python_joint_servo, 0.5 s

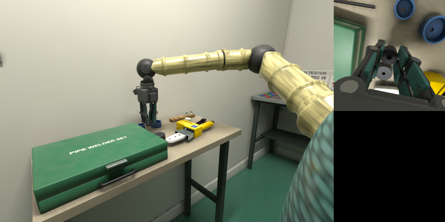R joints 127 53 57 99 -69 -84 54, 747 -342 879, 1 1 -100, -26 -97 -1, 28. Torso joints 406. Base. Camera 202 214 1142, 59 -76 -28, -79 -61 -2
arm.servo_j([2.213, 0.928, 1.002, 1.735, -1.211, -1.473, 0.943])
arm.gripper.move(0.028)
torso.move(0.406)
base.move(0.000, 0.000, 0.000)

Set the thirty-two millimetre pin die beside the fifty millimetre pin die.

arm.servo_j([2.171, 0.945, 0.973, 1.766, -1.257, -1.416, 0.952])
arm.gripper.move(0.000)
